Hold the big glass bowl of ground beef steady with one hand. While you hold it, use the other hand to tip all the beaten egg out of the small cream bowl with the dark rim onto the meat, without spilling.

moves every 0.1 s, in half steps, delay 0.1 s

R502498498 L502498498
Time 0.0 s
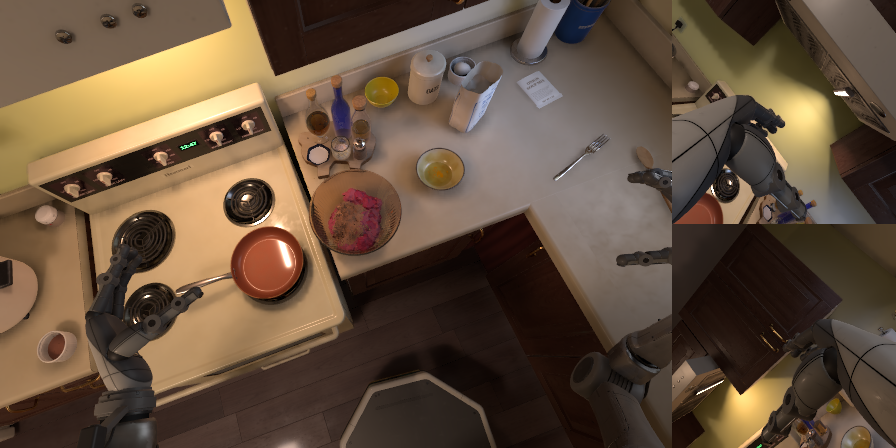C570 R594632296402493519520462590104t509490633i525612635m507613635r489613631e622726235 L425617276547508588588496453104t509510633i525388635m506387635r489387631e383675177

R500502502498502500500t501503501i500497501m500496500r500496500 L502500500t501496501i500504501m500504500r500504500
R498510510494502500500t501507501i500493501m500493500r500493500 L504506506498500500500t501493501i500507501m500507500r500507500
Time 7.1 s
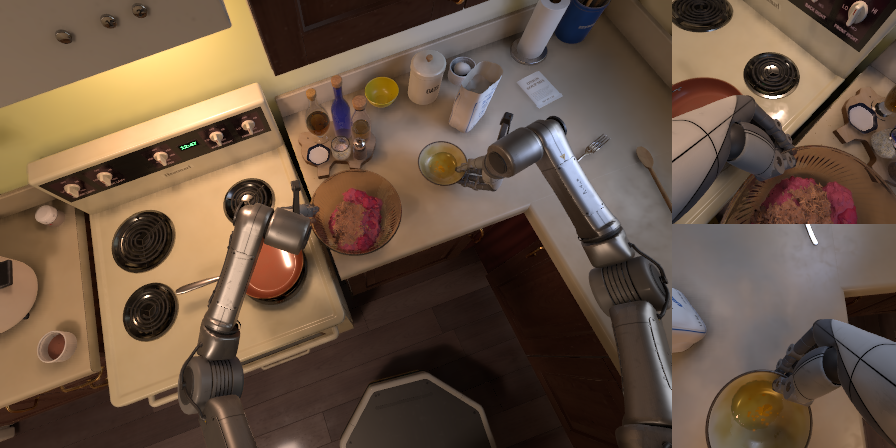C570 R560718363440570538571569485000t517543633i524555635m507556635r489552632e620685279 L462712336551574544585451483000t517457634i525443635m505443635r489444631e418687236

Rt503532483i496482491 L500498498500500498500t504465482
Rt503532483 Lt504465482
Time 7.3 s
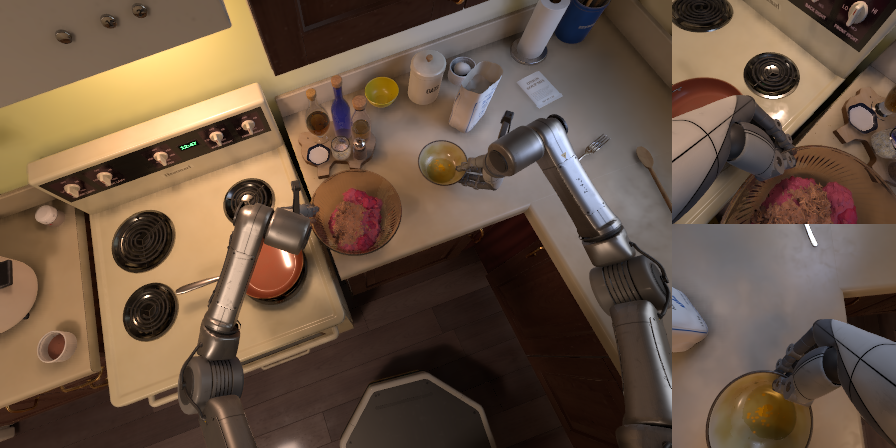C570 R560717363440570538571569485000t517543633i525555635m506556635r489551631e620684279 L462712336551574544585451483000t517457634i525443635m505443635r489444631e418687236

Rt503532483i496481490r500498499 Lt504465482
Rt502532483 Lt503465482
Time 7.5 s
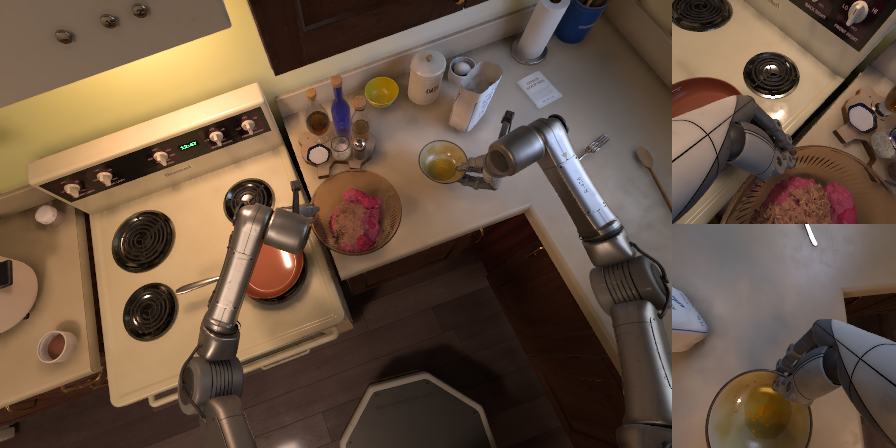C570 R560717363440570538571569485000t517544633i524556635m504555634r489549630e620684279 L462712336551574544585450483000t517457634i525444635m505443635r489445631e418687236

Rt502532483 Lt503465482
Rt502532483 Lt503465482
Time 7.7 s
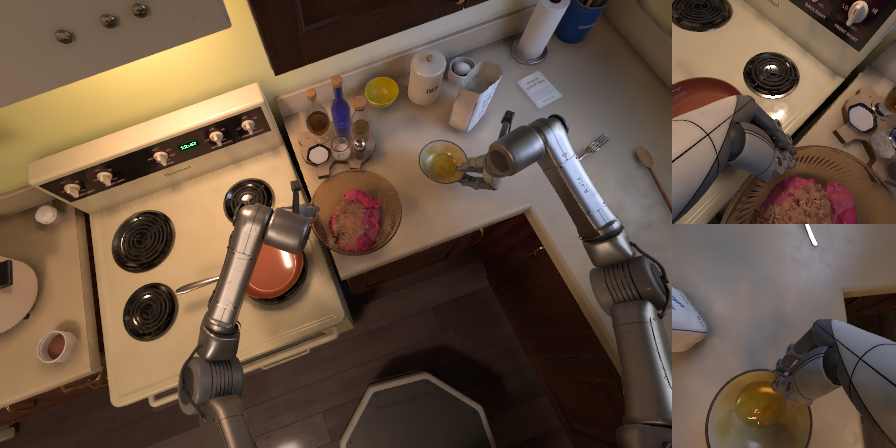C570 R560717363440570538571569485000t517544633i525556635m503555634r489549630e620684279 L462712336551574544585450483000t517457634i525444635m505443635r489445631e418687236

Rt502532483 Lt503465482
Rt502532483 Lt503465482
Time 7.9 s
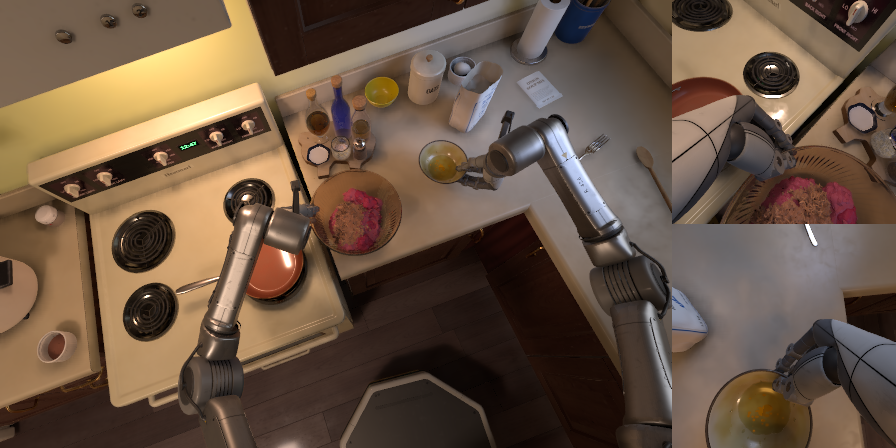C570 R560717363440570538571569485000t517544633i525555635m503555634r489549631e620684279 L462712336551574544585450483000t517457634i525444635m505443635r489445631e418687236

Rt502532483 Lt503465482
Rt501532483 Lt503465482
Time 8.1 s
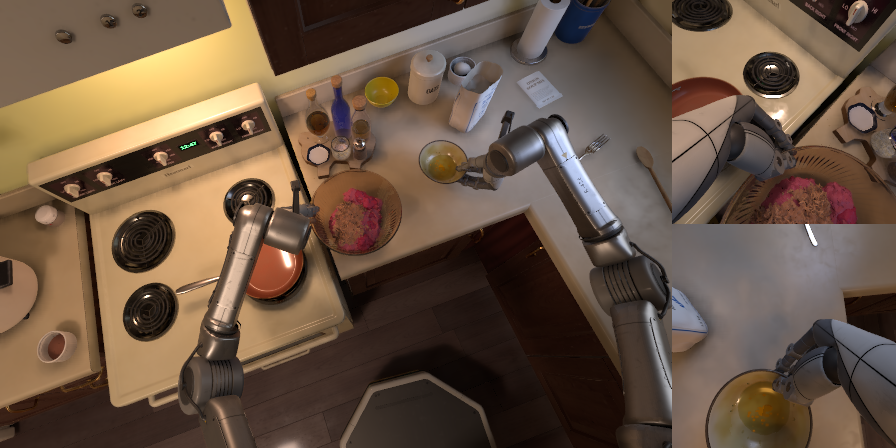C570 R560717363440570538571569485000t517544633i525555635m503555634r489549631e620685279 L462712336551574544585450483000t517457634i525444635m505443635r489445631e418687236

Rt501532483 Lt503465482
Rt501532483 Lt503465482
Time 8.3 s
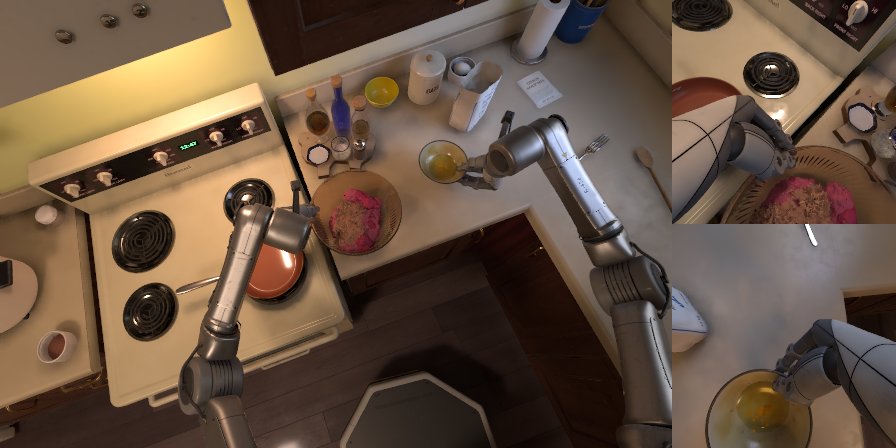C570 R560717363440570538571569485000t517543633i525555635m503555634r489549631e620685279 L462712336551574544585450483000t517457634i525444635m505443635r489445631e418687236

Rt501532483 Lt503465482
Rt501532483 Lt503465482
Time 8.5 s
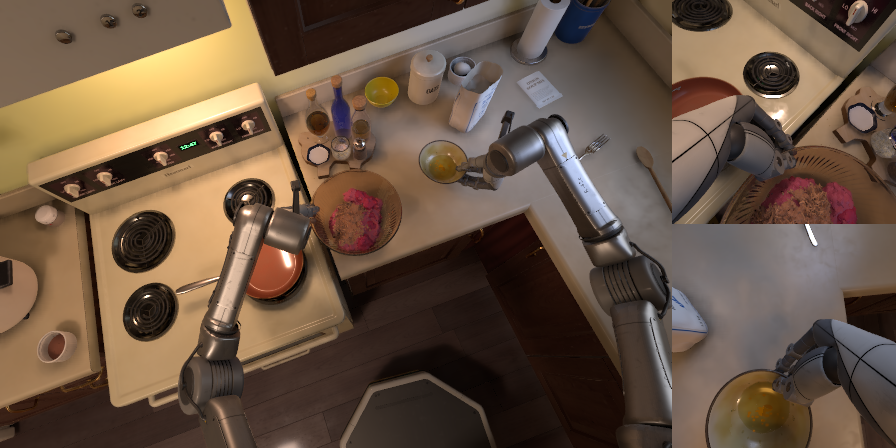C570 R560717363440570538571569485000t517543633i525555635m503555634r489549631e620685279 L462712336551574544585450483000t517457634i525444635m505443635r489445631e418687236

Rt501532483m502488494 Lt502465482
Rt500532483 Lt502465482
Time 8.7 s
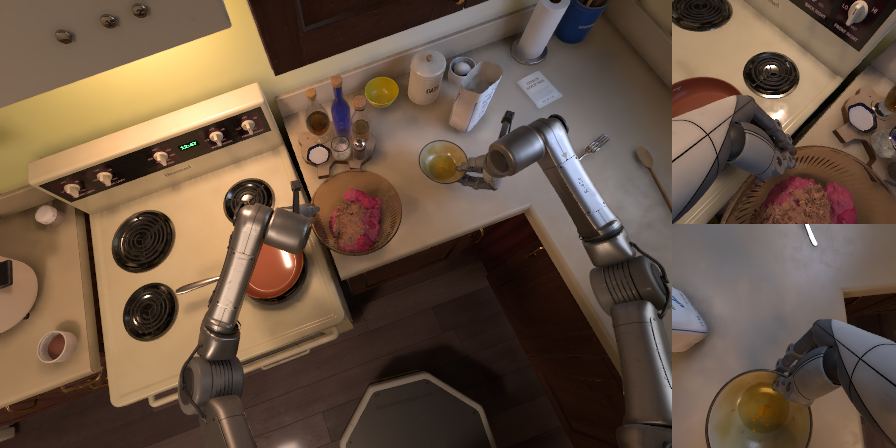C570 R560717363440570538571569485000t517543633i525555635m503555634r489549631e620685279 L462712336551574544585450483000t517457634i525444635m505443635r489445631e418687236

R500488496t500532483i495480490 Lt502465482
R498478496502498500500t500532483m501489494 Lt502465482r500505498
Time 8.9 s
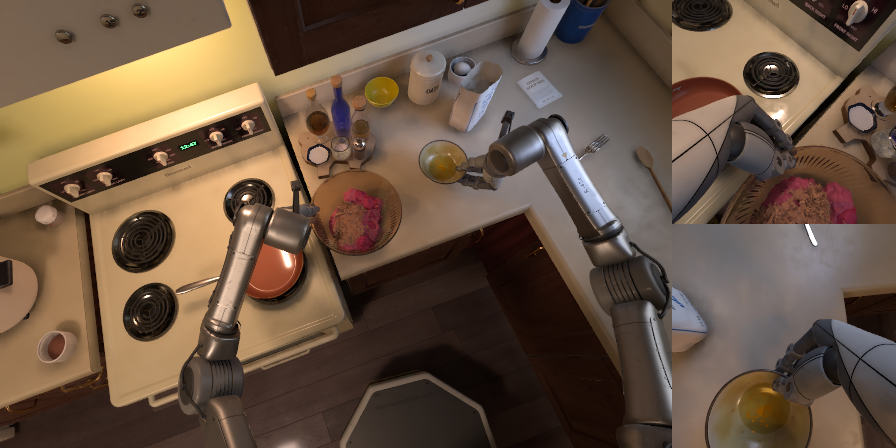C570 R560717363440570538571569485000t517543633i525555635m505555635r489550631e620685279 L462712336551574544585450483000t517457634i525444635m505443635r489445631e418687236

R494462494502490498500t500532483i495481490 Lt502465482
R490450492502482498500t500533483 Lt502465482
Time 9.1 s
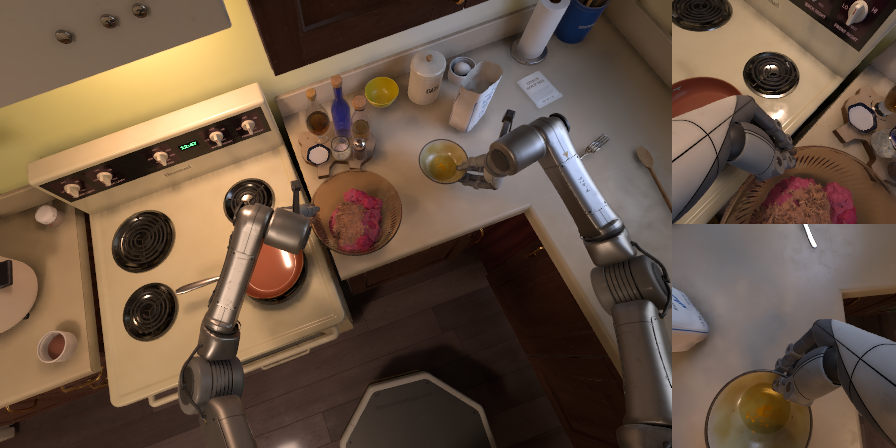C570 R560716363439570538571569486000t517543633i526555635m506555635r488550631e620684279 L462712336551574544585450483000t517457634i525444635m505443635r488445631e418687236

R480442494502474496500t500533483i495482491m497490495e486472518 Lt502465482
R468444494502468494500t500533483 Lt502465482
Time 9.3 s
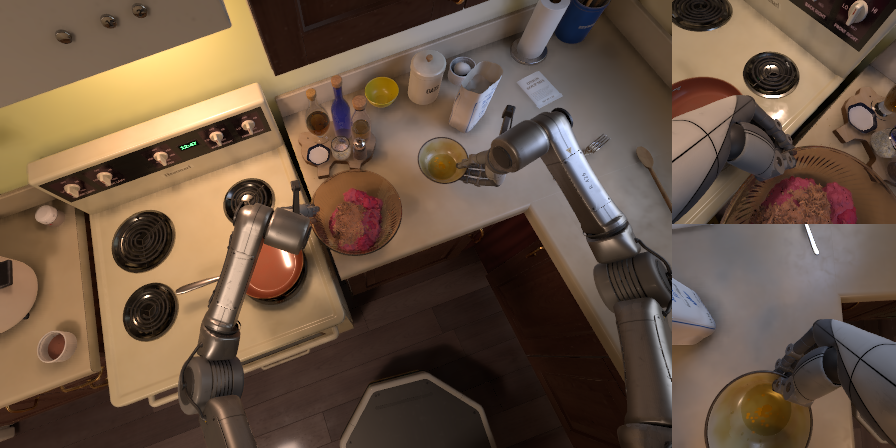C570 R559711362438570535572568491000t517543633i525554635m509555635r488550631e621681280 L462712336552574544585450483000t517457634i525444635m505443635r488445631e418687236

R456450496502464492500t500533483 Lt502465482
R452458496502462494500t500533483i496480490m500489494 Lt502465482
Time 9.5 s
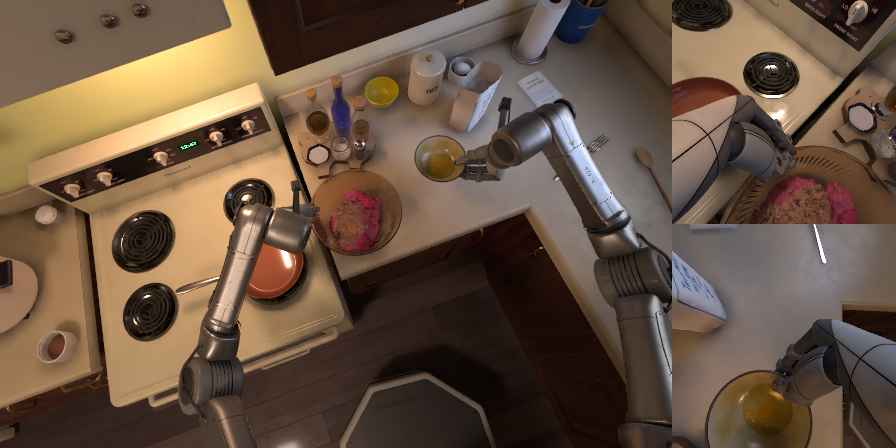C570 R555705361436572528574567500000t517543633i524555635m506555635r489550631e619678282 L462712336551574544585450483000t517457634i525444635m505443635r488445631e418687236

R448464498504462496500t500533483m500489494 Lt501465482
R446470500504462496500t500533483 Lt501465482
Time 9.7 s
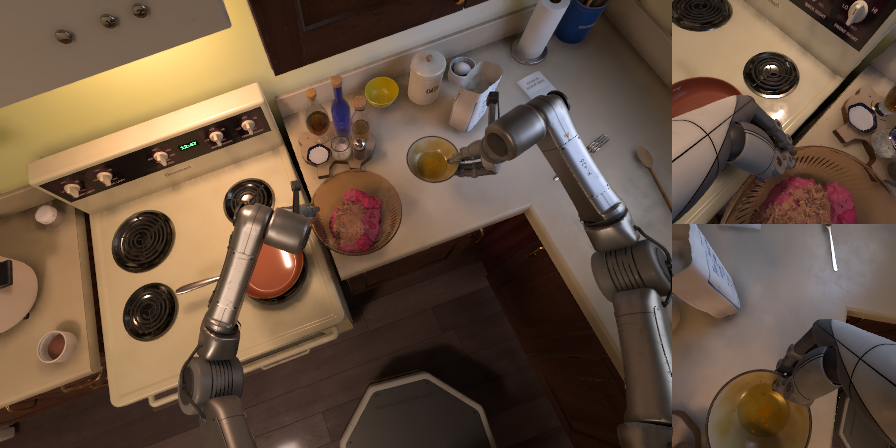C570 R549700361434574517576564513000t517543633i524555635m507555635r489549630e614673286 L462712336552574544585450483000t517457634i525444635m505443635r488445631e418687236

R442476500502462498500t500533483i496481490m498490495 Lt501465482
R438478500502462500500t500533483m499489494 Lt501465482
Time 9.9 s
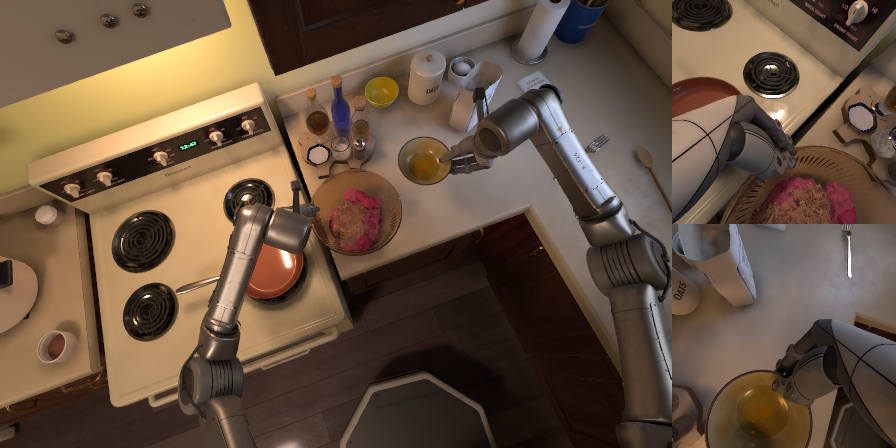C570 R543697361434575509574563525000t517543633i525555635m506555635r489549630e610670288 L462712336551574544585450483000t517457634i525444635m505443635r488445631e418687236

R436482500502462500500t500533483e446484518 Lt501465482
R434484502502462500500t499533483e440484516 Lt501465482
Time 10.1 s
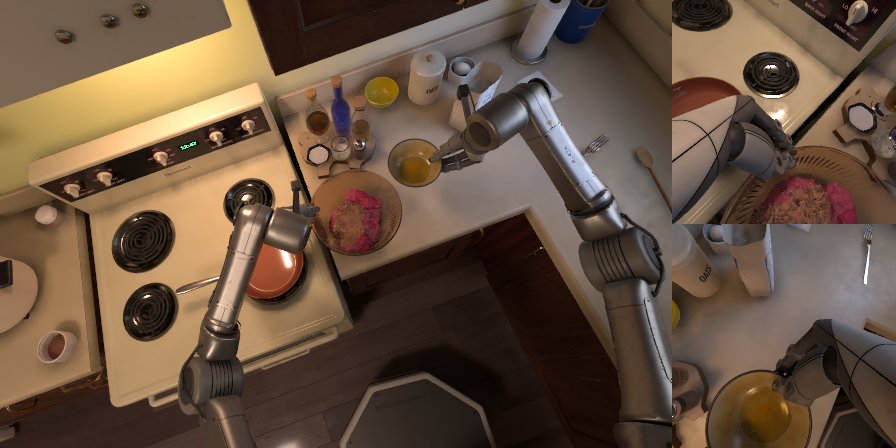C570 R538696360433575502571563532000t517543633i524555635m506555635r489549630e608669289 L462712336551574544585450483000t517457634i525444635m505443635r488445631e418687236

R430490502500462502500t499533483 Lt501465482
R426490502500464502500t499533483 Lt501465482
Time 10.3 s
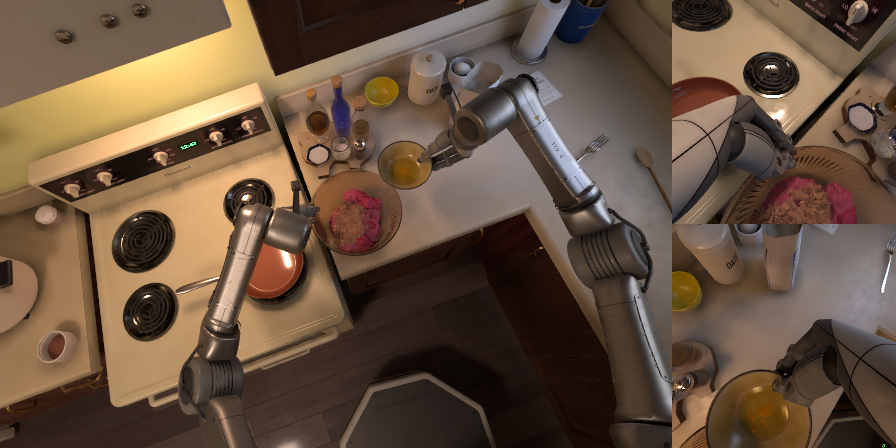C570 R531695360434575492566562543000t517543633i524555635m506555635r489549630e602667291 L462712336551574544585450483000t517457634i525444635m505443635r488445631e418687236

R424492500504464502500t499533483r500499500 Lt501465482
R422492500506462504500t499533483 Lt501465482
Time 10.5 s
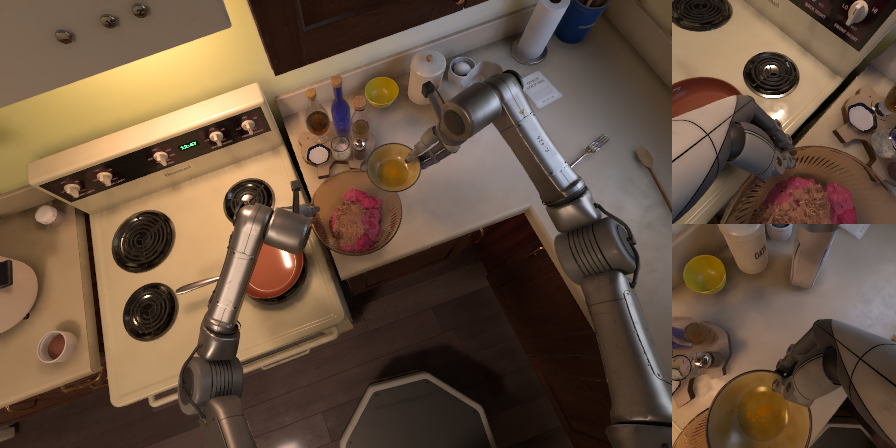C570 R523694360436575483559563551000t517543633i524555635m506555635r489549630e596665292 L462712336551574544585450483000t517457634i525444635m505443635r488445631e418686236

R422492500510464506500t499533483 Lt501465482
R420490500514466506500t499533483 Lt500465482
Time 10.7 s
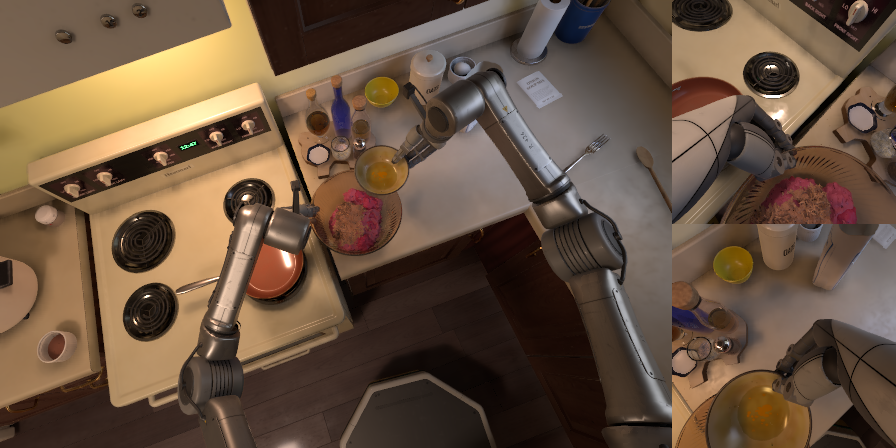C570 R513694360438574473548562562000t517543633i524555635m506555635r488549631e586661293 L462712336551574544585450483000t517457634i525444635m505443635r488445631e419686236

R422488498518470508500t499533483 Lt500465482
R426486496522472512500t498533483 Lt500465482
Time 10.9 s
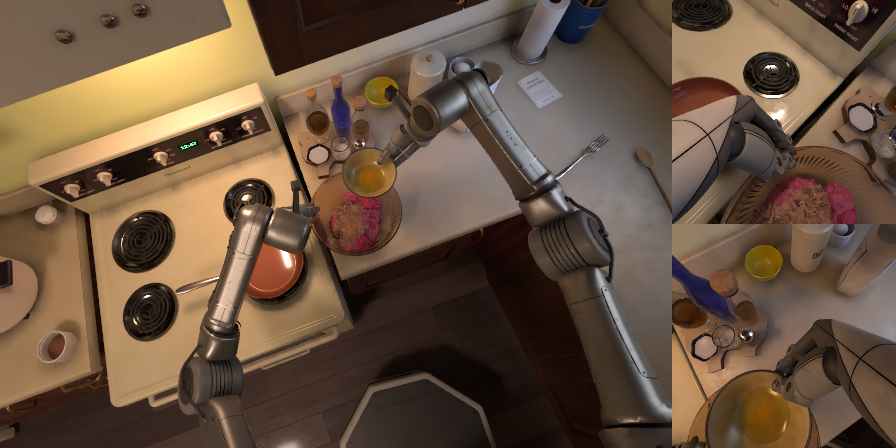C570 R506693360440574471541560569000t517543633i524555635m506555635r488549631e583660293 L462712336552574544585450483000t517457634i525444635m505443635r488445631e418686236

R436484496526478514500t498533483e474520494 Lt500465482
R444484494530482516500t498533483 Lt500465482
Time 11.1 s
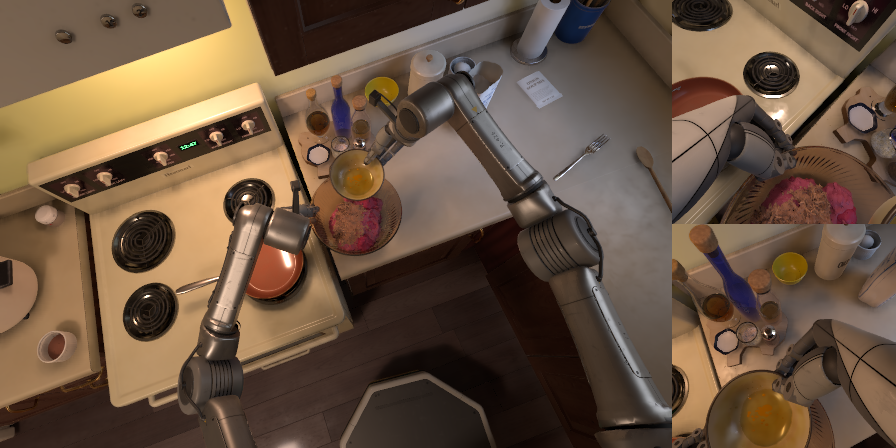C570 R498692360441574470531556577000t517543633i524555635m506555635r488549631e579660293 L462713336552573544585450483000t517457634i525444635m505443635r488445631e419687236

R456486492532488518500t498533483 Lt500465481
R468488490534492520500t498533483 Lt500464481i496518491
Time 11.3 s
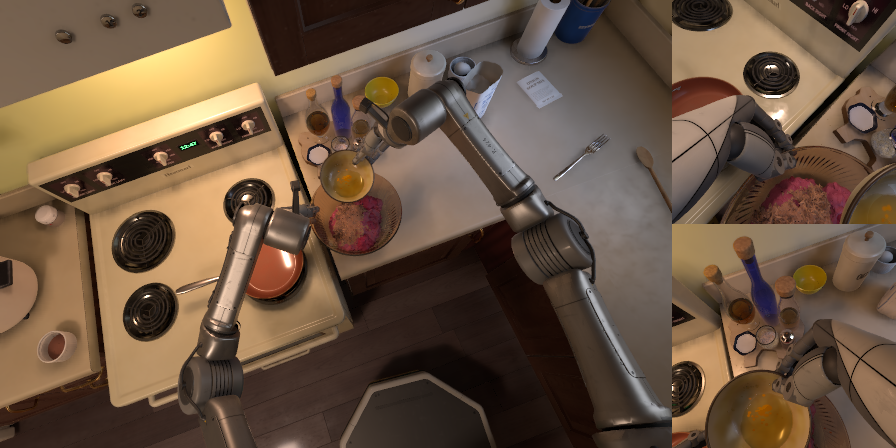C570 R491691360439574473522549585000t517543633i524555635m506555635r488549631e578663292 L462713336552573544585450483000t517457634i525444635m505443635r488445631e418687236

R484490488532496522500t498533483 Lt500464481
R496492486532498522500t498533483 Lt500464481
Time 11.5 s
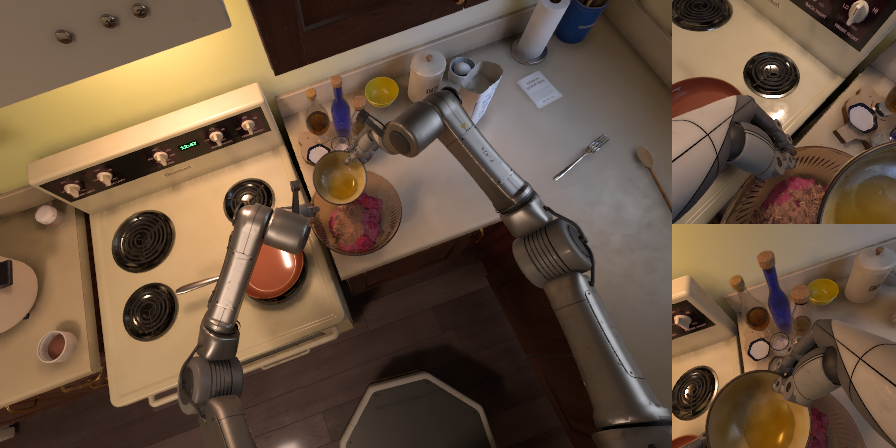C570 R487689359433572482515536592000t517543633i524555635m506555635r488549631e583671291 L462713336552573544585450483000t517457634i525444635m505443635r488445631e418687236

R504494486530500520500t498533483 Lt500464481
R508496484526500518500t498533483 Lt499464481
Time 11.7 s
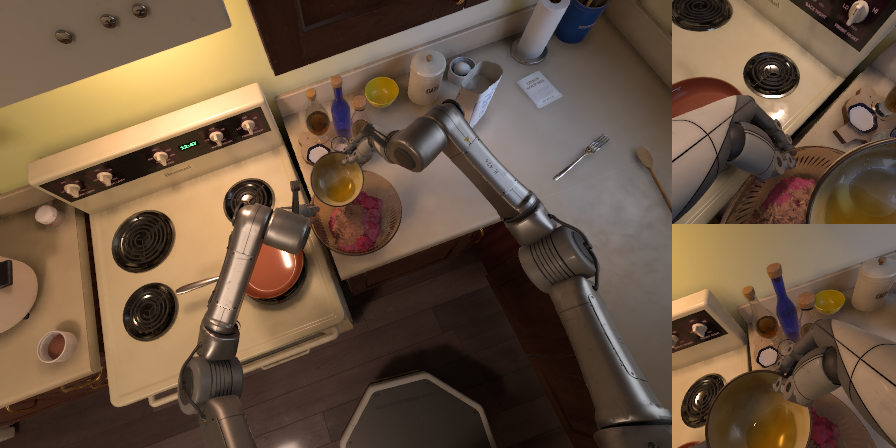C570 R486689359429570488513529595000t517543633i524555635m506555635r488549631e586673290 L462713336552573544585450483000t517457634i524444635m505443635r488445631e418687236

R508494484522500518500t497533483e528548478 Lt499465482
R510496486520500516500t497533483e522546478 Lt499465482
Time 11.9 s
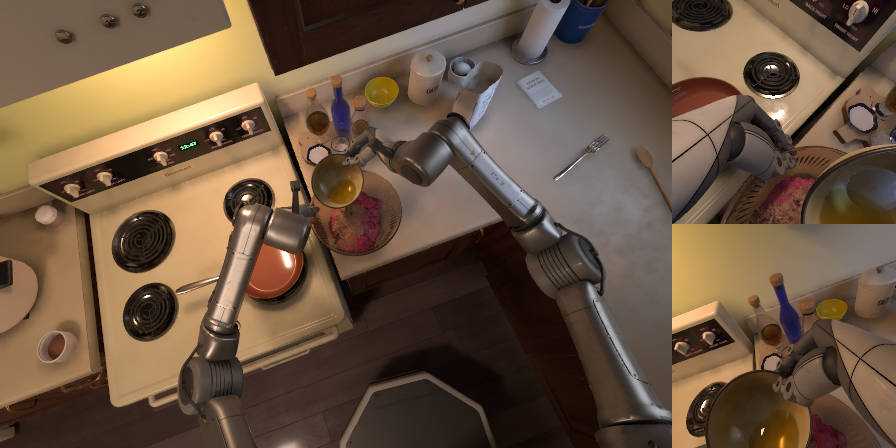C570 R487688357424565497511518598000t517543633i524555635m506555635r488549631e592681287 L462713336552573544585450483000t517457634i524444635m505443635r488445631e418687236

R508498486520500514500t497533483 Lt499465481
R508498486520500514500t497533483 Lt499465481
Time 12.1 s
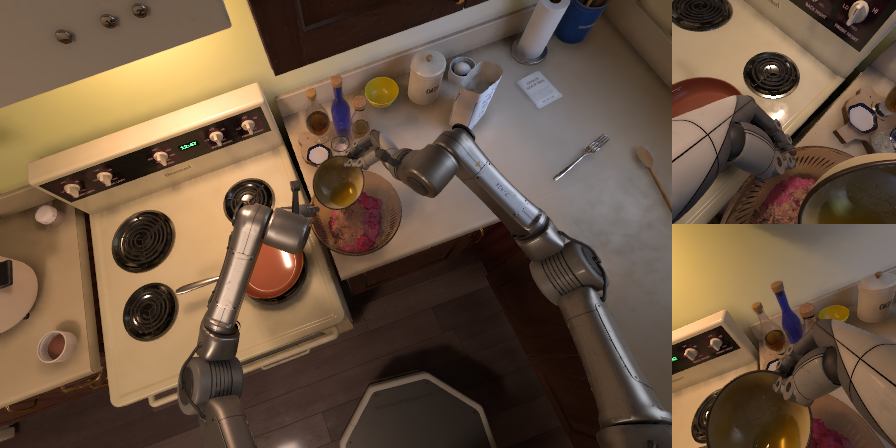C570 R487688357421562500510513599000t517543633i524555635m506555635r488549631e593683285 L462713336552573544585450483000t517457634i524444635m505443635r488445631e418687236

R508496486520500516500t497533483 Lt499465482
R510496484520500516500t497533483 Lt499465482
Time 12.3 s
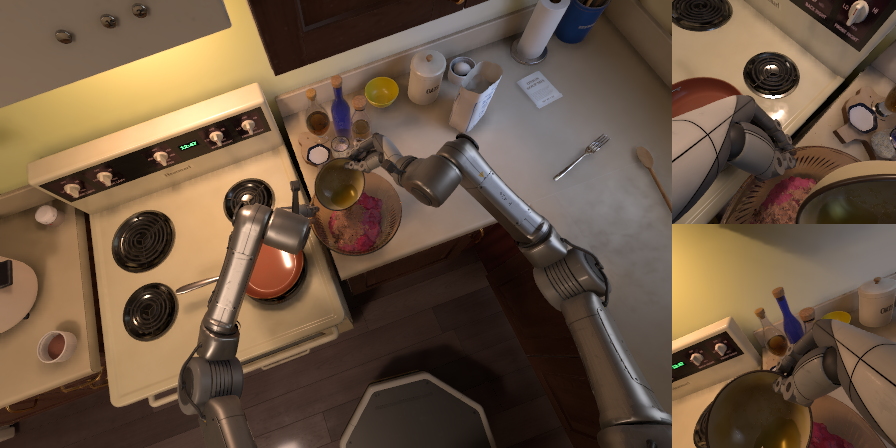C570 R488688355418557506510504599000t517543633i524555635m506555635r488549631e598689282 L462713336552573544585450483000t517457634i524444635m505443635r488445631e418687236

R510496484520500514500t497533483 Lt499465482
R510496484520500514500t497533483 Lt499465482
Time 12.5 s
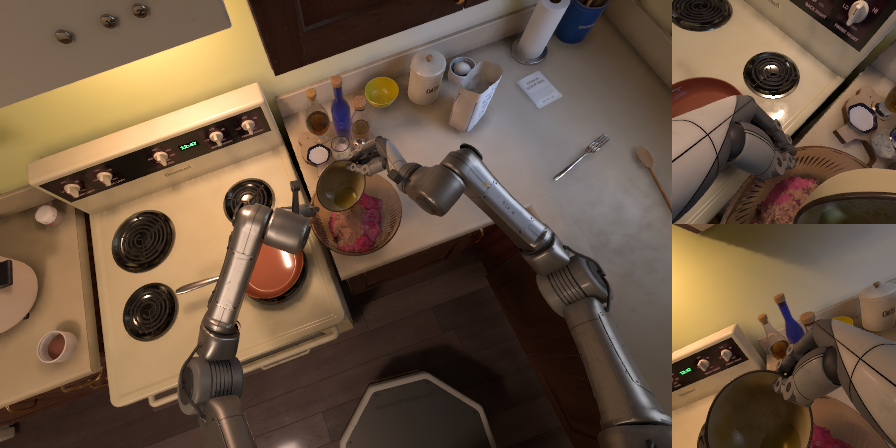C570 R489687354415553509510499600000t517543633i524555635m506555635r488549631e599692280 L462713336552573544585450483000t517457634i524444635m505443635r488445631e418687236

R510496484520500514500t496533483 Lt498465482
R512494482520500514500t496533483 Lt498465482
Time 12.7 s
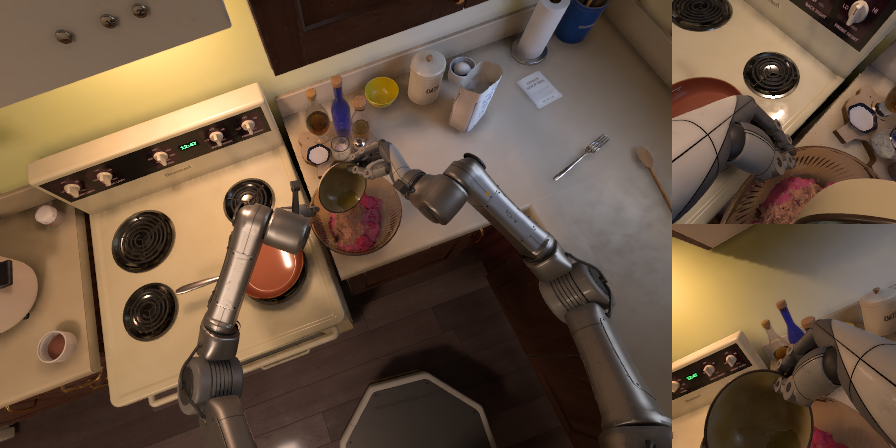C570 R490687353412546514510490599000t517543633i524555635m506555635r488549631e602697276 L462713336552573544585450483000t517457634i524444635m505443635r488445631e418687236

R512492482520500514500t496533483 Lt498465482
R510492482520500514500t496533483 Lt498465482
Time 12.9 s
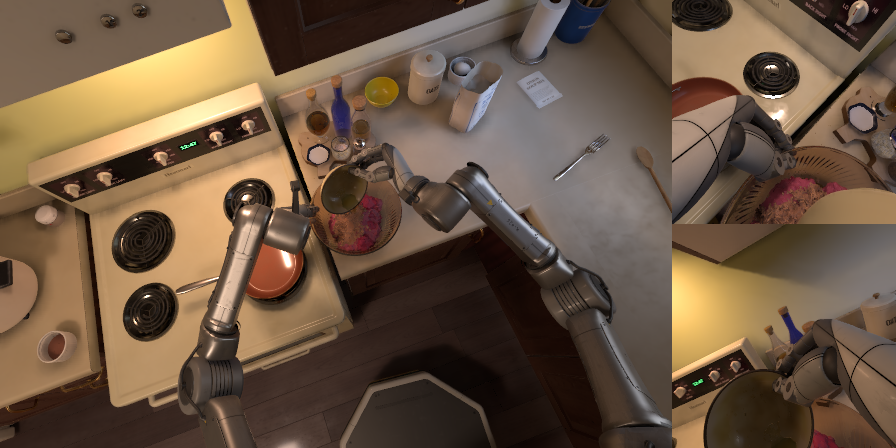C570 R491686352411542516511485598000t517543633i524555635m506555635r488549631e603699275 L462713336552573544585450483000t517457634i524444635m505443635r488445631e418687236

R510492482520500516500t496533483 Lt498465482
R510492482520500516500t496533483 Lt498465482
